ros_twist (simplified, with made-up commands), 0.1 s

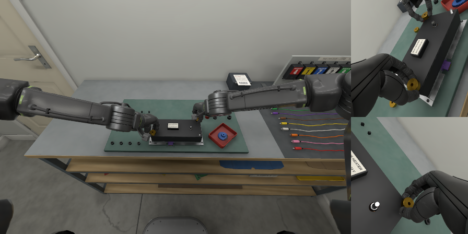R 529 -99 91, -1 0 -100, 97 26 0, 16, tips 12 24 104, 21 50 105, 5 56 106, -8 34 48, -18 34 43. L 457 98 92, -1 1 -100, -86 51 1, 18, tips 12 -24 104, 21 -55 106, 5 -55 105, -9 -34 48, -18 -35 44. Base. Head 0 49. Camera 135 1 558, 66 0 -75, 0 -100 0

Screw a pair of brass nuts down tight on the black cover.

right_twist: {linear: {x: -0.001, y: -0.002, z: -0.007}, angular: {x: 0.01, y: -0.02, z: -1.39}}
right_gripper: {position: 0.001}
right_thumb: {thumb_x: 0.000, thumb_y: 0.000, thumb_z: 0.000}
right_index: {index_x: 0.000, index_y: 0.000, index_z: 0.000}
right_middle: {middle_x: 0.000, middle_y: 0.000, middle_z: 0.000}
right_ring: {ring_x: 0.000, ring_y: 0.000, ring_z: 0.000}
right_little: {little_x: 0.000, little_y: 0.000, little_z: 0.000}
left_twist: {linear: {x: 0.000, y: -0.004, z: -0.003}, angular: {x: 0.04, y: 0.01, z: -1.45}}
left_gripper: {position: 0.003}
left_thumb: {thumb_x: 0.000, thumb_y: 0.000, thumb_z: 0.000}
left_index: {index_x: 0.000, index_y: 0.000, index_z: 0.000}
left_middle: {middle_x: 0.000, middle_y: 0.000, middle_z: 0.000}
left_ring: {ring_x: 0.000, ring_y: 0.000, ring_z: 0.000}
left_little: {little_x: 0.000, little_y: 0.000, little_z: 0.000}
cmd_vel: {linear: {x: 0.000, y: 0.000}, angular: {z: 0.00}}
head: {pan: 0.00, tilt: 0.00}
